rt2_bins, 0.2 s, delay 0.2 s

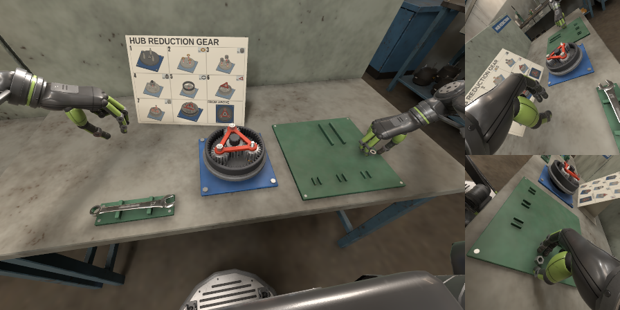R 428 -539 15, -1 0 -100, 19 98 0, 29, tips 15 25 124, 24 69 125, 6 69 125, -10 40 66, -21 39 60. L 479 221 171, 6 -17 -98, -34 93 -18, 26, tips 15 -27 124, 23 -67 126, 6 -67 125, -10 -40 66, -21 -39 59. Base. Head -9 50. Camera 98 -13 484, 63 -10 -77, -16 -99 0

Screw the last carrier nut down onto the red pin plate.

0 128 128 128 128 128 128 192 128 132 128 128 125 128 128 125 128 128 128 128 128 128 128 128 128 128 128 128 128 187 128 128 128 128 128 128 128 128 128 128 128 128 128 128 128 128 128 128 128 128
